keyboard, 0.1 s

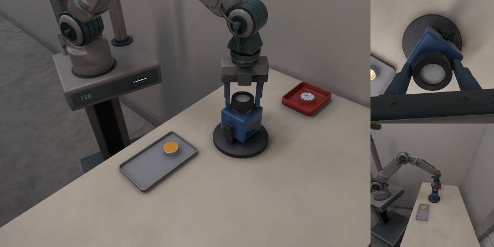R 116 500 652, 0 100 0, 99 0 -11, 67. Camera 637, -5 66 75, 100 7 0

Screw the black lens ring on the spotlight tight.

> q12
